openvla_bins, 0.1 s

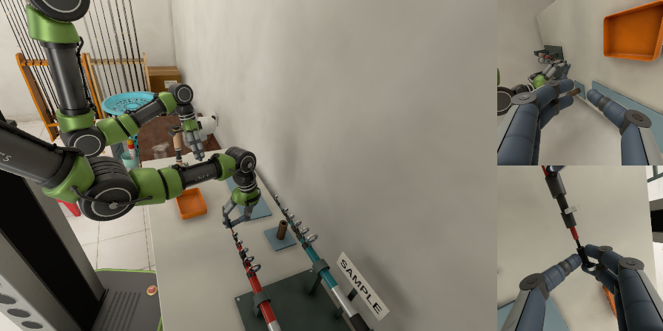R -56 190 825, -42 82 39, -89 -28 -36, 0, tips 0 -6 145, 12 13 148, -12 8 146. L -183 -36 921, 33 93 -19, -12 24 96, 16, tips 0 17 145, 12 -16 147, -12 -16 146. Base. Camera 747, 9 -79 -61

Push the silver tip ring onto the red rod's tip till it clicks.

127 126 130 128 128 128 0 128 128 128 128 128 128 128 128 128 128 128 128 128 128 128 33 128 128 128 128 128 128 128 128 128 128 128 128
